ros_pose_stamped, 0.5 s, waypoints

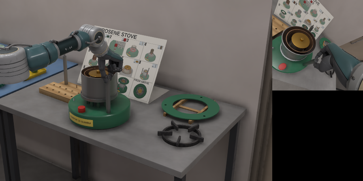R 443 -534 214, -1 -1 -100, 100 -2 -1, 6, tips 13 31 124, 17 58 125, 7 44 69, -10 42 62, -21 40 56. Base. Camera -745 -1508 840, 75 53 -40, 58 -81 1
pose: {position: {x: 0.4431, y: -0.5341, z: 0.2142}, orientation: {x: 0.714, y: 0.700, z: -0.005, w: 0.001}}
gripper: {position: 0.0055}
thumb: {thumb_x: 0.0133, thumb_y: 0.0306, thumb_z: 0.1240}
index: {index_x: 0.0171, index_y: 0.0577, index_z: 0.1253}
middle: {middle_x: 0.0069, middle_y: 0.0445, middle_z: 0.0694}
ring: {ring_x: -0.0097, ring_y: 0.0415, ring_z: 0.0617}
little: {little_x: -0.0215, little_y: 0.0401, little_z: 0.0563}
base: {forward: 0.0000, left: 0.0000, turn_left: 0.000}

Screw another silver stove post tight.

pose: {position: {x: 0.4431, y: -0.5335, z: 0.2144}, orientation: {x: 0.714, y: 0.700, z: -0.006, w: 0.001}}
gripper: {position: 0.0128}
thumb: {thumb_x: 0.0159, thumb_y: 0.0263, thumb_z: 0.1241}
index: {index_x: 0.0151, index_y: 0.0640, index_z: 0.1255}
middle: {middle_x: 0.0069, middle_y: 0.0444, middle_z: 0.0694}
ring: {ring_x: -0.0097, ring_y: 0.0415, ring_z: 0.0618}
little: {little_x: -0.0207, little_y: 0.0402, little_z: 0.0556}
